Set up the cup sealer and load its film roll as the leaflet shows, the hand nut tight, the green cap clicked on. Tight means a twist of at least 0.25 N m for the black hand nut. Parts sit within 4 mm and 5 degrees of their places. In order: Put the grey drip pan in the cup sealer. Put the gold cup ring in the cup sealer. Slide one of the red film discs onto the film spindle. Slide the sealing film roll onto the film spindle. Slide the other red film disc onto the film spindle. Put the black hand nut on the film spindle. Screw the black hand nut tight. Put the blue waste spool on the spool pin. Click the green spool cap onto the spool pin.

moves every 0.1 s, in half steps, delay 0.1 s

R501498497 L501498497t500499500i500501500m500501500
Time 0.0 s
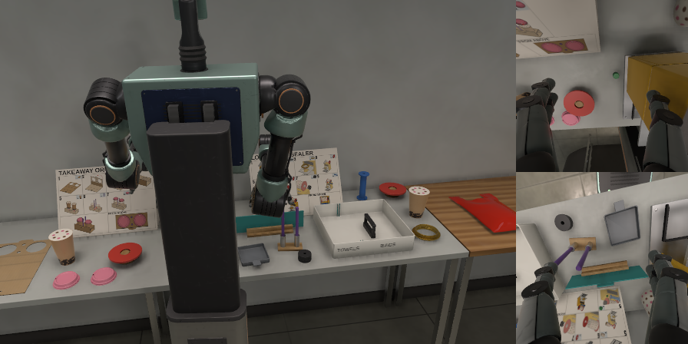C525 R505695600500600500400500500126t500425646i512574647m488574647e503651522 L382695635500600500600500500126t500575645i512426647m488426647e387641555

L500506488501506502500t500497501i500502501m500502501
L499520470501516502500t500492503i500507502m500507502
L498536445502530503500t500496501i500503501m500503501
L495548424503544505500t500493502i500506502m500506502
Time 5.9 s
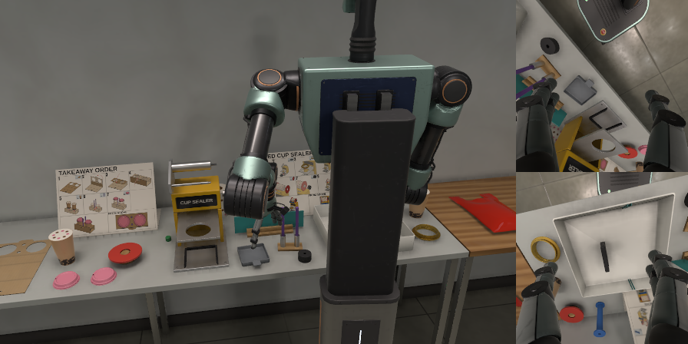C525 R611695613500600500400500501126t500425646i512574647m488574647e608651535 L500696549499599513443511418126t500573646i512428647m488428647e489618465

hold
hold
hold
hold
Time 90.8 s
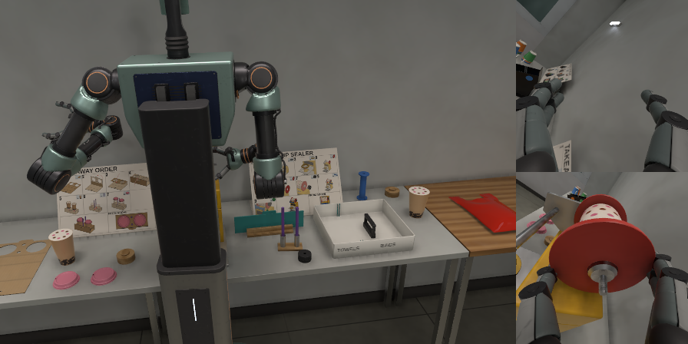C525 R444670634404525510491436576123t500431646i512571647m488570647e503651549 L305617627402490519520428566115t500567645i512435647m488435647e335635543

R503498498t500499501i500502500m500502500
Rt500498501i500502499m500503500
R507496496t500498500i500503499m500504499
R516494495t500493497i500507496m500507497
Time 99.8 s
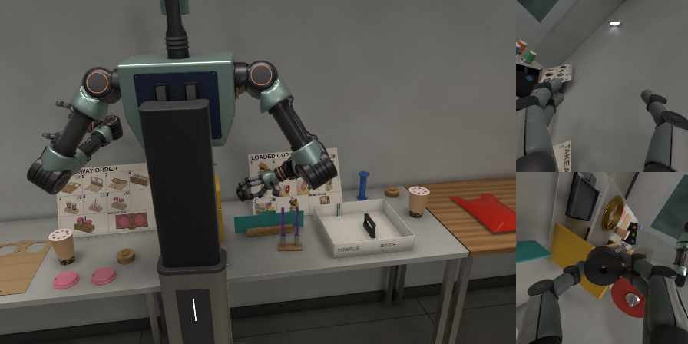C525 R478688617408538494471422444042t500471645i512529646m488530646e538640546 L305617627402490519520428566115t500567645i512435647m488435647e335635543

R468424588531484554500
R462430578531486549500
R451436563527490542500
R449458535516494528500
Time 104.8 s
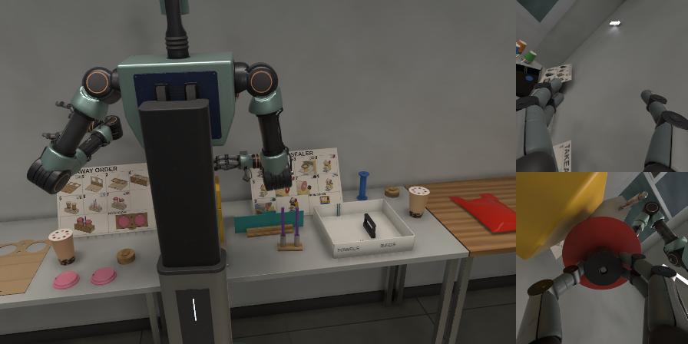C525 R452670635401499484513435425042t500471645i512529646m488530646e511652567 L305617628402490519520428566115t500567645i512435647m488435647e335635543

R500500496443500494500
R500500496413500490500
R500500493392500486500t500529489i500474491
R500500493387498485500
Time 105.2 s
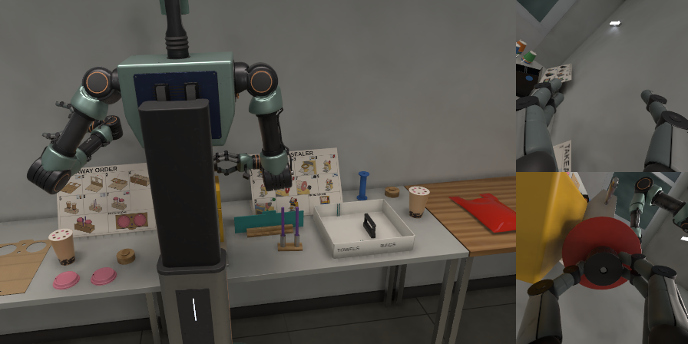C525 R452670635401497486506404474042t500471645i512529646m488530646e511652566 L305617628402490519520428566115t500567645i512435647m488435647e335635543

R500500493385498486500
R500500493384500487500
R500500493384500487500
R500500493385500486500
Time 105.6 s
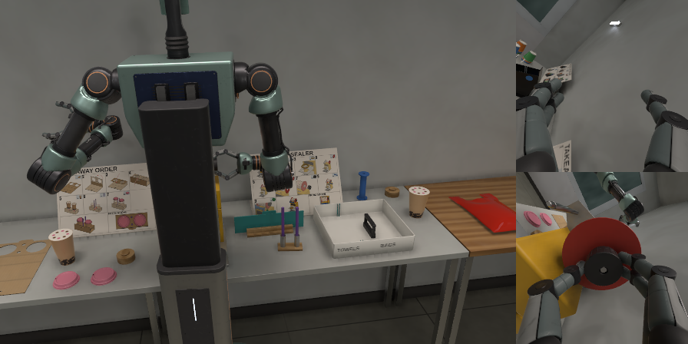C525 R452670634401497488496417555042t500471645i512529646m488530646e511652564 L305617628402490519520428566115t500567645i512435647m488435647e335635543

R500500493387500485500
R500500493390500486500
R500498493387500485500
R500498493390500486500
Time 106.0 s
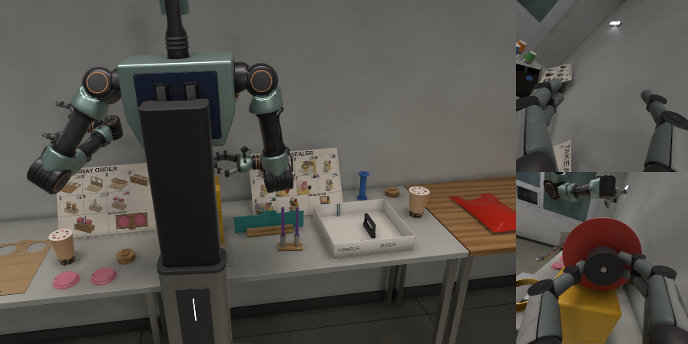C525 R452670634401498490491475596042t500471645i512530646m488530646e511652563 L305617628402490519520428566115t500567645i512435647m488435647e335635543

R500500493390500486500
R500498493390500486500
R500498493390500486500
R499498494391500485500
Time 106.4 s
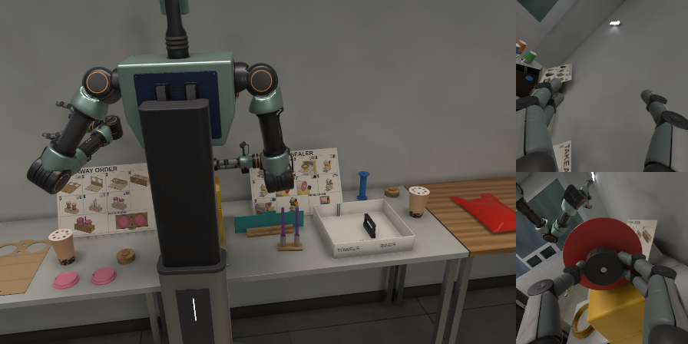C525 R452670634401501490493562578042t500471645i512530646m488530646e512652562 L305617628402490519520428566115t500567645i512435647m488435647e335635543

R500498496390500486500
R501498495390500486500
R500498496390500486500
R500500496387500485500
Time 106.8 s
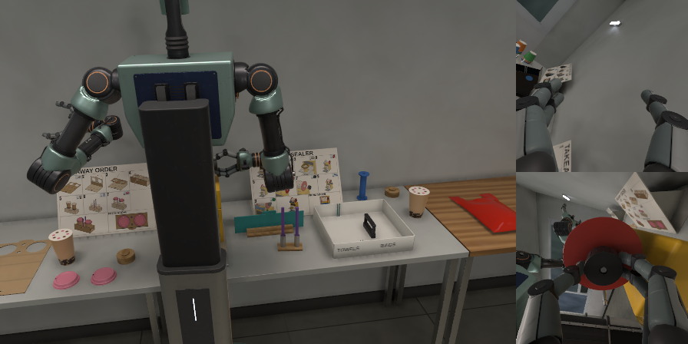C525 R452669635401503488501598518042t500471645i512530646m488530646e512652563 L305617628402490519520428566115t500567645i512435647m488435647e335635543

R500500496387500485500
R500500496383500483500
R500500496383498483500
R500500496384498484500
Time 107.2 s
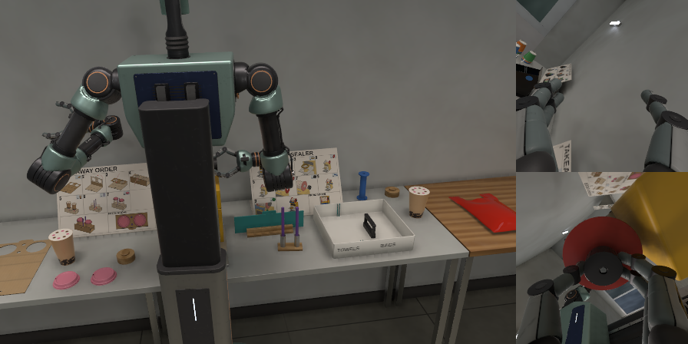C525 R452670635401503486511578439042t500471645i512529646m488530646e511652565 L305617628402490519520428566115t500567645i512435647m488435647e335635543

R500500496384500484500
R500500496405500488500
R501498495452498493500
R501498495485498497500
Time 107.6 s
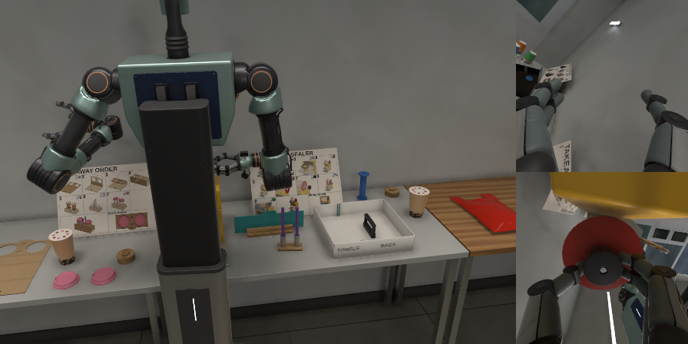C525 R452670635401501485515515402042t500471645i512529646m488530646e511652566 L305617628402490519520428566115t500567645i512435647m488435647e335635543

hold
hold
R500498496504498500500t500517495i500485496m500486496
R500498496507498500500t500502500i500499500m500499500
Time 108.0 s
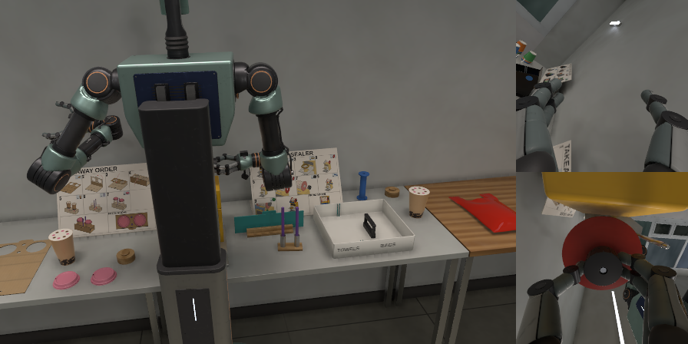C525 R452670635401501484516513402042t500471645i512529646m488530646e511652566 L305617628402490519520428566115t500567645i512435647m488435647e335635543

R500498496515498503500t500499500i500501500m500501500
R500498496528500504500t500498500i500503500m500503500
R500496496552500506500t500498500i500504500m500504500
R501496495575500509500t500495500i500506500m500506500
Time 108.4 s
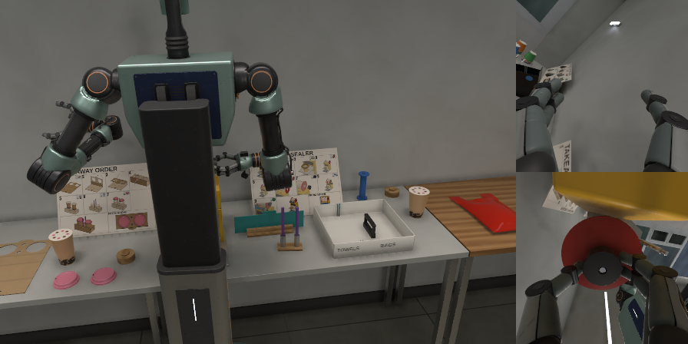C525 R451670635401501485515528405048t500467645i512532646m488532646e511652566 L305617628402490519520428566115t500567645i512435647m488435647e335635543

R504498495593500513500t500495500m500504500
R505498497606500515500t500496500
R505498497612500518500
R502500496612500518500
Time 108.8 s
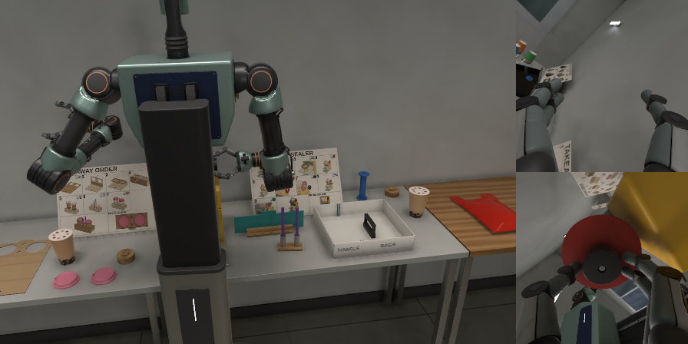C525 R452670634401502486510584447057t500462645i512536646m488536646e511652565 L305617627402490519520428566115t500567645i512435647m488435647e335635543

R502500496612500518500
R502498496612500518500
R503498498611500516500
R502498499613500515500
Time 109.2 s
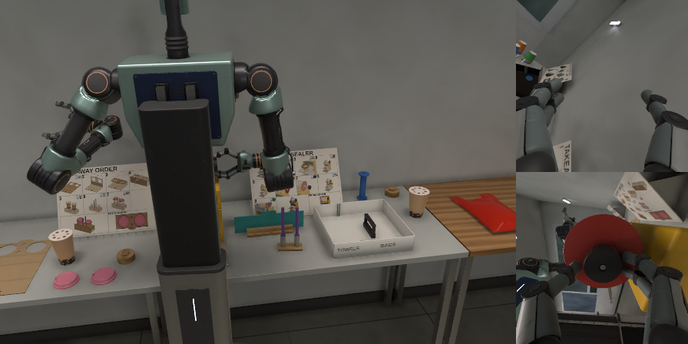C525 R452670634401500487496593536058t500462645i512537646m488536646e512652564 L305617627402490519520428566115t500567645i512435647m488435647e335635543

R501498497613500515500
R501500497610500514500
R501500497610500514500
R501500497613500515500
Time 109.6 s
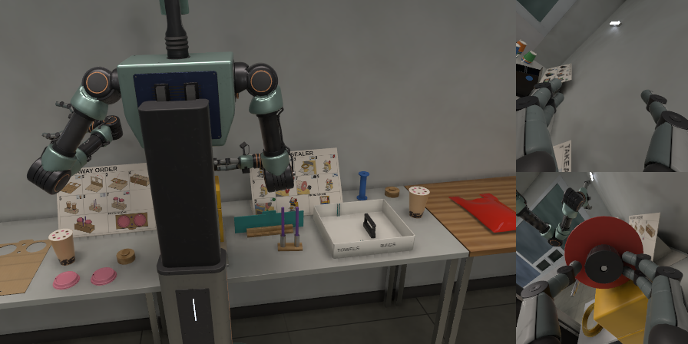C525 R452670634401500487489545589058t500462645i512537646m488536646e512652564 L305617628402490519520428566115t500567645i512435647m488435647e335635543

R501498497613500515500
R501500497613500515500
R501500497613500515500
R501500497612500513500
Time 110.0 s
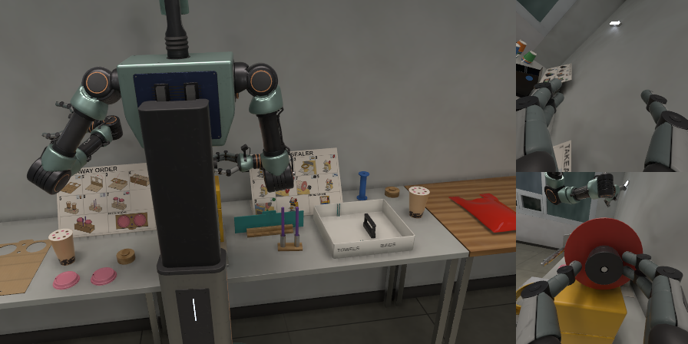C525 R452670634401500487488463592058t500462645i512537646m488536646e512652564 L305617627402490519520428566115t500567645i512435647m488435647e335635543

R502498499610500514500
R502498499613500515500
R502500499612500513500
R502500499610500514500
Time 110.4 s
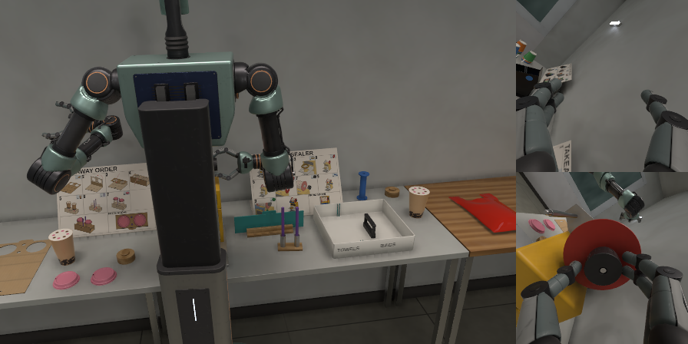C525 R452670634401499487496407535058t500462645i512537646m488536646e512652564 L305617627402490519520428566115t500567645i512435647m488435647e335635543

R502498499612500513500
R501498497616500516500
R501500497610500514500
R499498498570500508500
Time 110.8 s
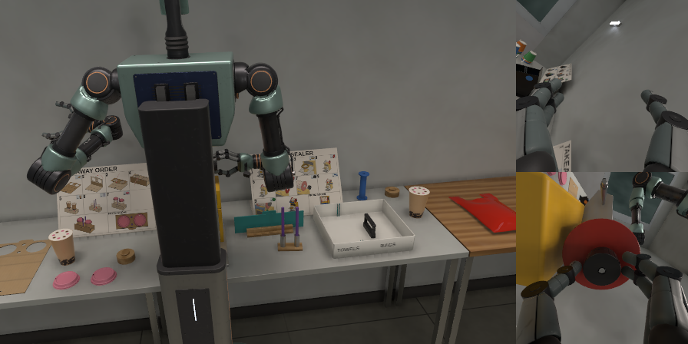C525 R452670634401499487507411455058t500462645i512537646m488536646e512652564 L305617628402490519520428566115t500567645i512435647m488435647e335635543

hold
hold
R503500498500500500500
hold
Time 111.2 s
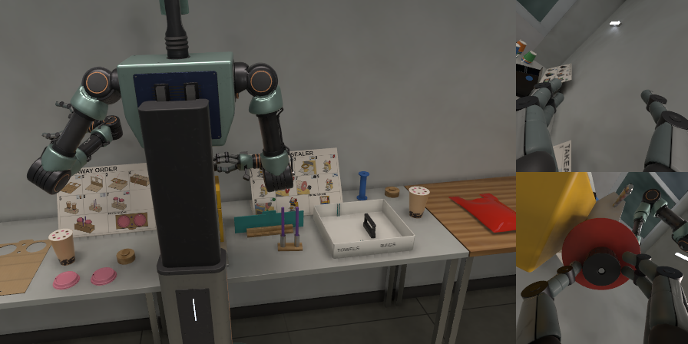C525 R452670634401500487508422437058t500462645i512537646m488536646e512652565 L305617627402490519520428566115t500567645i512435647m488435647e335635543

hold
R501498497t500504500i500496500m500496500
Rt500505500i500495500m500495500
Ri500495500
Rt500505500i500495500m500495500
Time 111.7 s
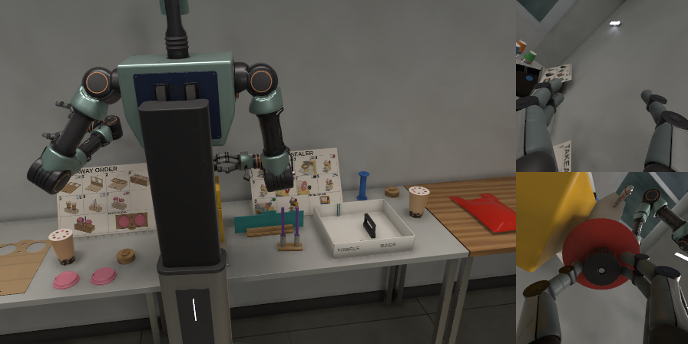C525 R452670634401500487508422438051t500465645i512533646m488533646e512652565 L305617628402490519520428566115t500567645i512435647m488435647e335635543

Rt500504500i500495500m500495500
Rt500499500i500495500m500499500
Ri500495500m500501500
Rt500501500i500499500m500499500
Rt500513497i500492498m500490498
Rt500525493i500483495m500481495
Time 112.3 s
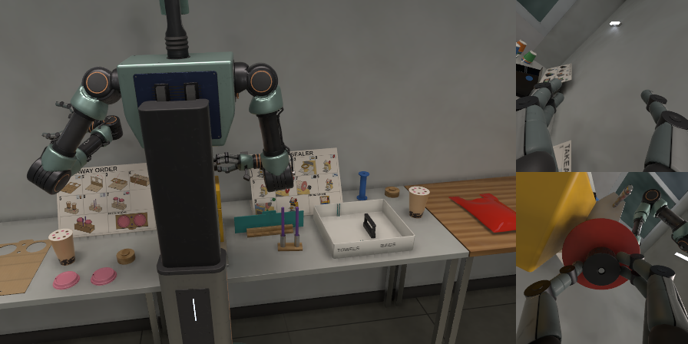C525 R452670634401500487508422438045t500467645i512528647m488530646e512652565 L305617627402490519520428566115t500567645i512435647m488435647e335635543

R502498499496500500500t500532489i500476492m500476493
R501498497473500497500t500531489m500476493
R501496497446500495500i500476492m500475493
R501496497420500489500
R501496497400500487500t500531488
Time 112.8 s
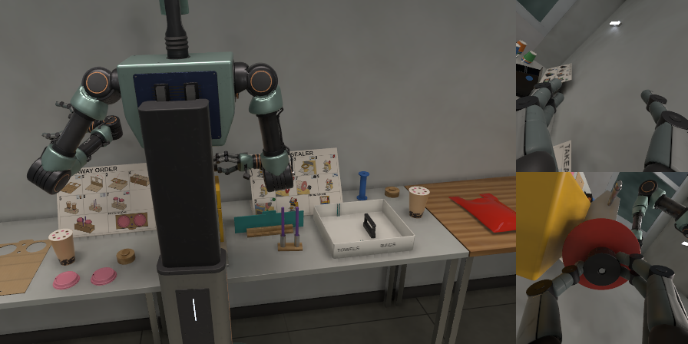C525 R452670634401499487506408462042t500469645i512526646m488529646e512652564 L305617628402490519520428566115t500567645i512435647m488435647e335635543

R502496499392500486500
R502498499390500486500
R502498499387500485500
R502498499387500485500
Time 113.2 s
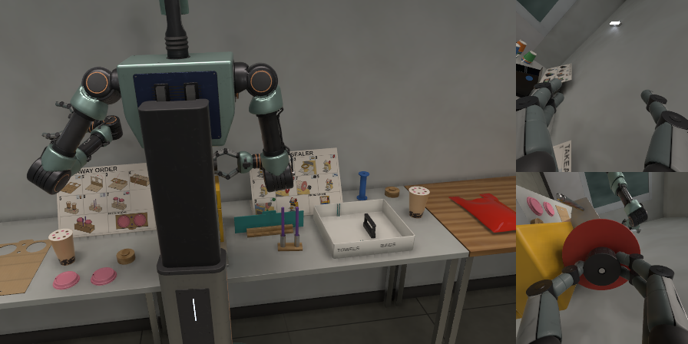C525 R452670634401500487497404529042t500469645i512527646m488529646e512652564 L305617627402490519520428566115t500567645i512435647m488435647e335635543

R502498499387500485500
R502498499390500486500
R502500499387500485500
R502500499390500486500
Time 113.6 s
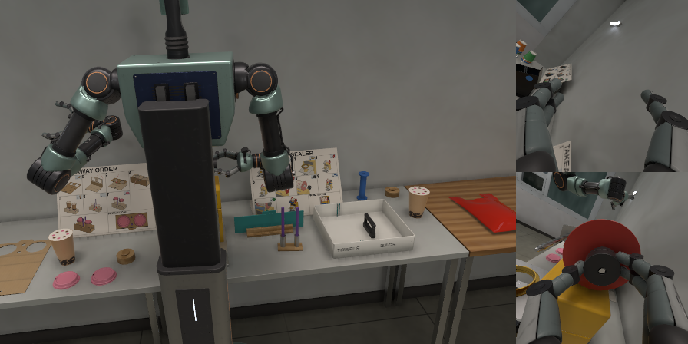C525 R452669634401500487488467594042t500469645i512527646m488529646e512652564 L305617628402490519520428566115t500567645i512435647m488435647e335635543

R502500499387500485500
R501500497390500486500
R501502497390500486500
R501502497388500487500
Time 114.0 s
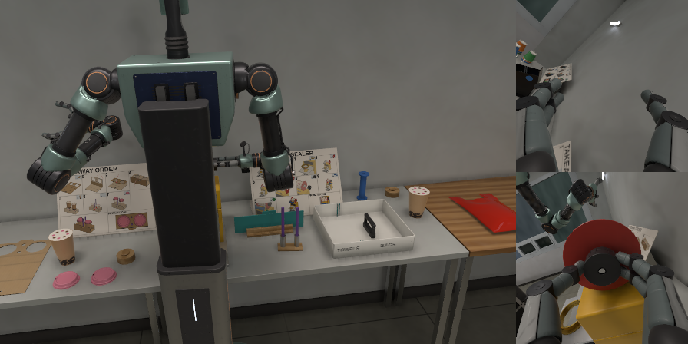C525 R452669635401500488489547587042t500469645i512527646m488529646e512652565 L305617628402490519520428566115t500567645i512435647m488435647e335635543

R501502497387500485500
R502502496387500485500
R501500495390500486500
R501500495386500488500
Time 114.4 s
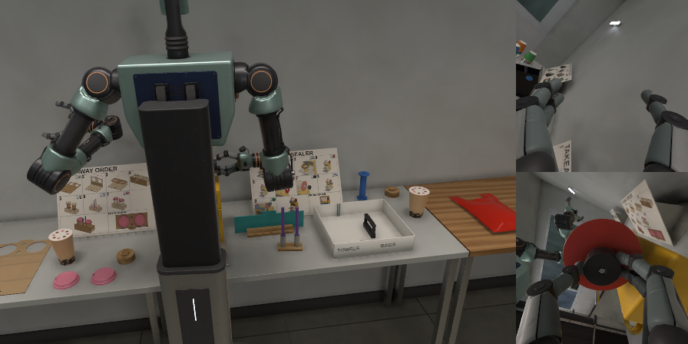C525 R452670635401501487496594534042t500469645i512527646m488529646e511652565 L305617628402490519520428566115t500567645i512435647m488435647e335635543

R501500495388500487500
R501500495390500486500
R501500495390500486500
R501500495388500487500
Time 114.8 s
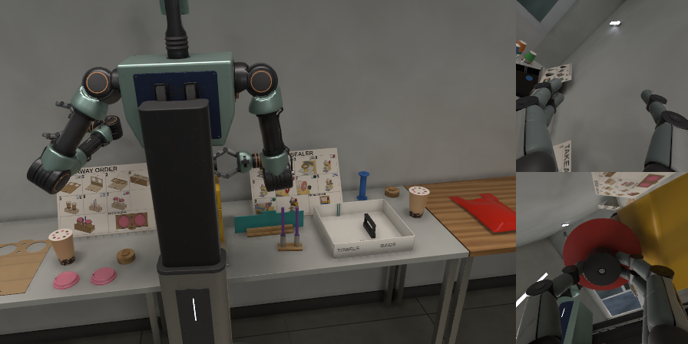C525 R452670635401501487508583444042t500469645i512527646m488529646e511652565 L305617628402490519520428566115t500567645i512435647m488435647e335635543

R501498495388500487500
R501498495396500489500
R501498495435500492500
R501498495475500496500
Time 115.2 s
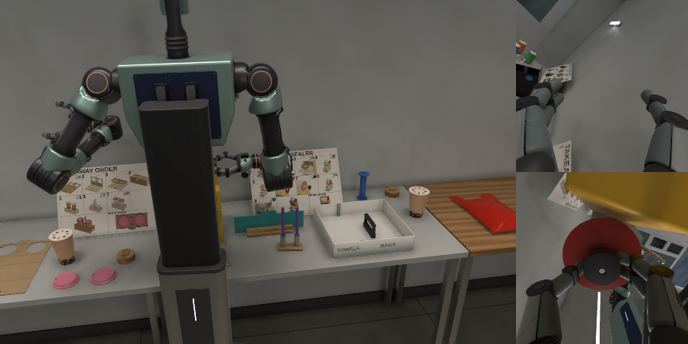C525 R452671635401500487513527405042t500469645i512527646m488529646e511652565 L305617628402490519520428566115t500567645i512435647m488435647e335635543

hold
hold
R502496496503500501500t500524493i500482495m500481495
R502496496505500501500t500508499i500494499m500493499
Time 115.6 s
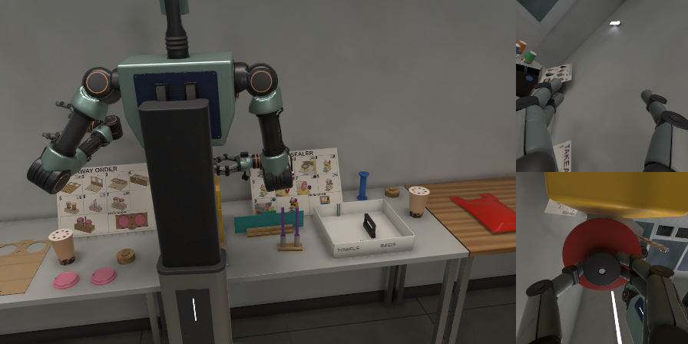C525 R452671635401500487513516402042t500469645i512527646m488529646e511652565 L305617628402490519520428566115t500567645i512435647m488435647e335635543

R502496496515500503500t500499500i500501500m500501500
R501496497528500504500t500498500i500502500m500502500
R501496497552500506500t500498500i500503500m500503500
R501496497575500509500t500497500i500504500m500504500
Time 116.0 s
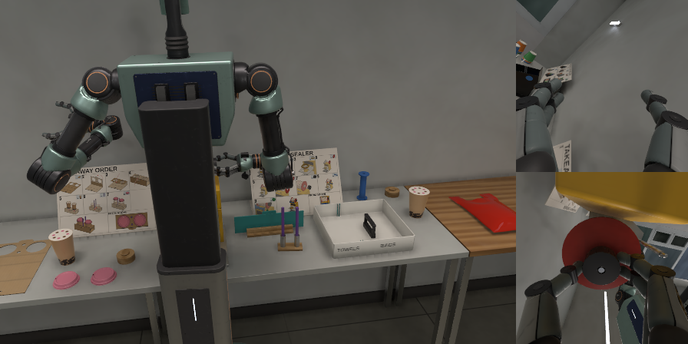C525 R452670634401500487513531406047t500466645i512529647m488531647e511652565 L305617627402490519520428566115t500567645i512435647m488435647e335635543

R502498499596500513500t500495500i500509500m500506500
R502498499611500516500t500494500i500507500
R501496497617500515500t500498500m500503500
R501496497617500515500
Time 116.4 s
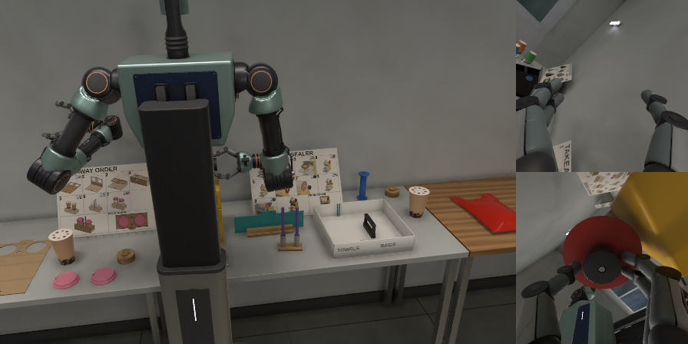C525 R452670635401500487506587451059t500461645i512536647m488536647e511652565 L305617628402490519520428566115t500567645i512435647m488435647e335635543

R502498496617500515500
R502498496616500516500t500501500
R500498496615500514500
R501498497617500515500
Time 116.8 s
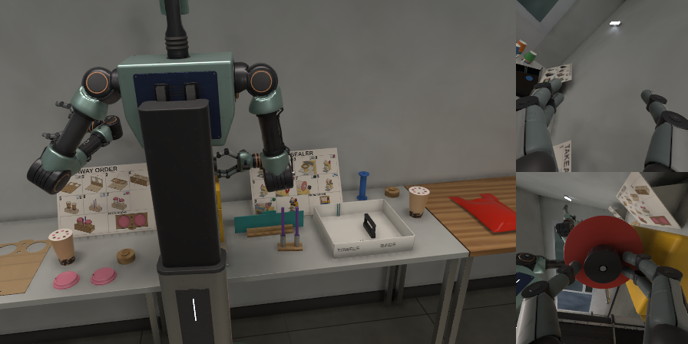C525 R452670634401500487495590544059t500461645i512537647m488537647e512652564 L305617627402490519520428566115t500567645i512435647m488435647e335635543

R501498497617500515500
R502500496620500515500
R502500496617500515500
R501500497612498513500
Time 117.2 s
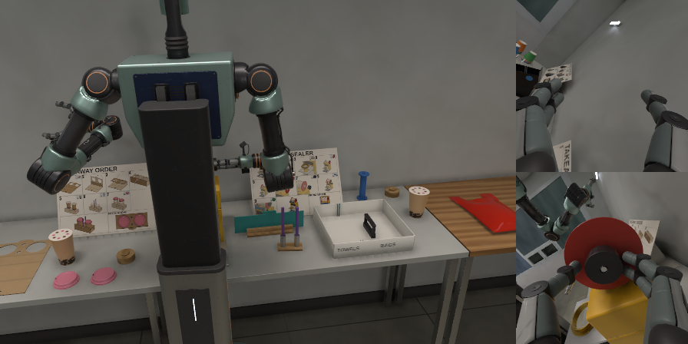C525 R452670634401500488488534593059t500461645i512537647m488537647e512652564 L305617628402490519520428566115t500567645i512435647m488435647e335635543

R501500497613498515500
R501498497613500515500
R502498499610500514500
R502500499610500514500
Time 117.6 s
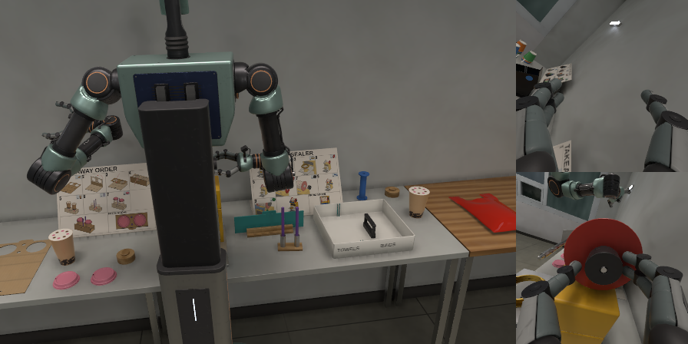C525 R452670634401500487489444582059t500461645i512537647m488537647e512652564 L305617628402490519520428566115t500567645i512435647m488435647e335635543

R501500497613500515500
R501498497610500514500
R501498497612500513500
R502500499612500513500
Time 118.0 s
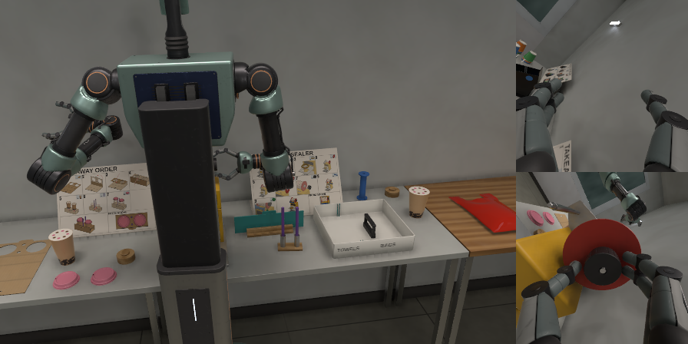C525 R452670634401500487497403525059t500461645i512537647m488537647e512652564 L305617628402490519520428566115t500567645i512435647m488435647e335635543

R502500499613500515500
R500498500615500514500
R500498500592500511500
R501498497545500506500
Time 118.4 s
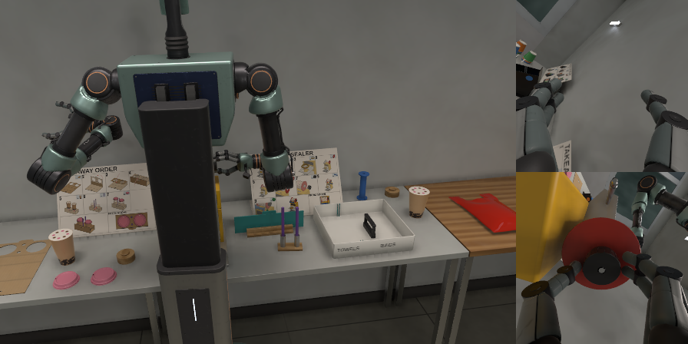C525 R452670634401500487507416446059t500461645i512537647m488537647e511652564 L305617628402490519520428566115t500567645i512435647m488435647e335635543

R501498497513500502500
hold
hold
Rt500505500i500495500m500495500
hold
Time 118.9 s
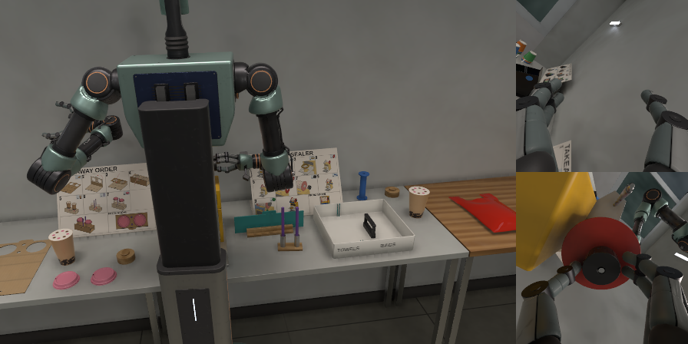C525 R452670634401500487508423437057t500462645i512536647m488536647e511652564 L305617627402490519520428566115t500567645i512435647m488435647e335635543

Rt500505500i500495500m500495500
Rt500505500i500495500m500495500
Rt500501500i500495500m500495500
Rt500499500i500495500m500495500
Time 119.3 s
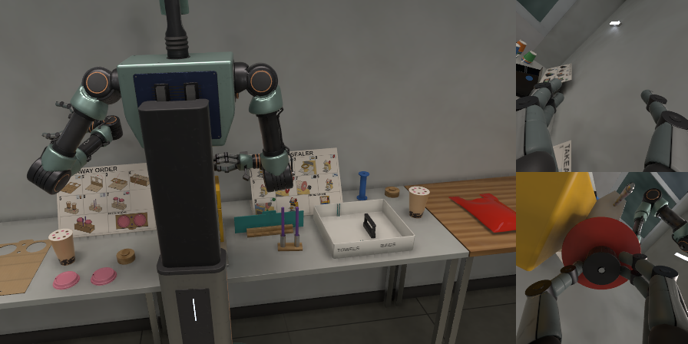C525 R452670634401500487508423437047t500466646i512530647m488530647e511652564 L305617628402490519520428566115t500567645i512435647m488435647e335635543

Rt500501500i500499500m500499500
Rt500513497i500492498m500492498
Rt500526492i500484495m500483495
Rt500533487i500477492m500476492
R503498498486500499500t500531488
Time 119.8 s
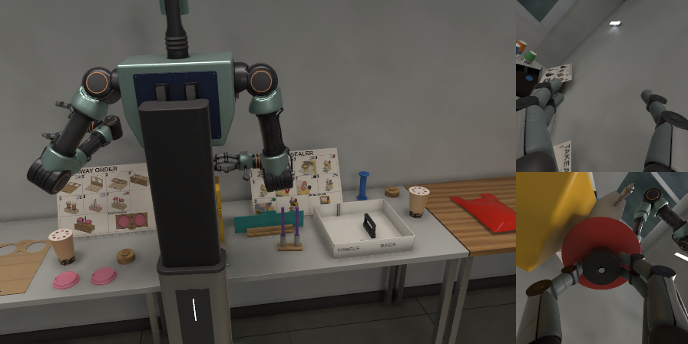C525 R452670634401500487508423437043t500469645i512528646m488529646e511652564 L305617628402490519520428566115t500567645i512435647m488435647e335635543

R503498498460500495500t500531488i500477493m500475492
R503498498432500491500
R503498498407500487500
R503498498394500485500
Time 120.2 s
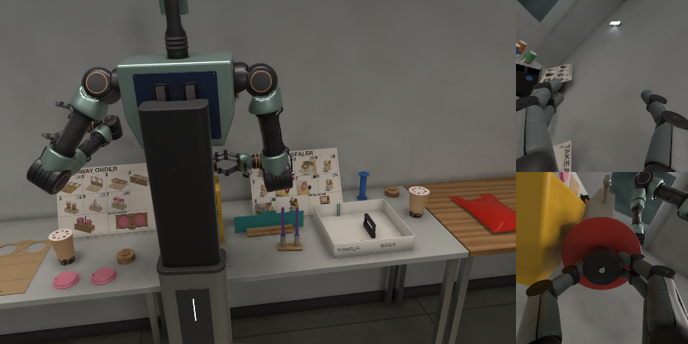C525 R452670634401500487504405469042t500469645i512528646m488528646e511652564 L305617627402490519520428566115t500567645i512435647m488435647e335635543

R503498498388500487500
R502498499387500485500
R502498499390500486500
R502500499390500486500
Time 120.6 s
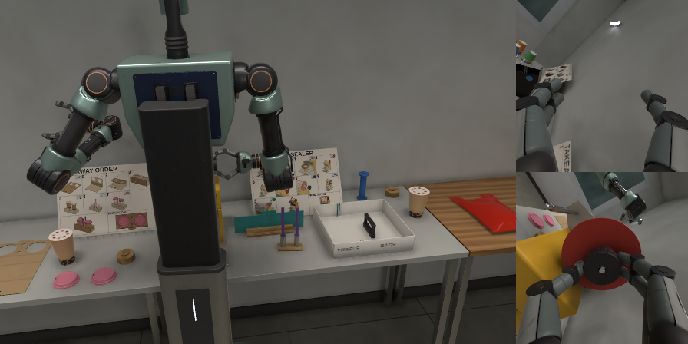C525 R452670634401500487494413548042t500469645i512528646m488528646e511652564 L305617627402490519520428566115t500567645i512435647m488435647e335635543

R502500499390500486500
R503500501387500485500
R502500499385500486500
R503502498387500485500
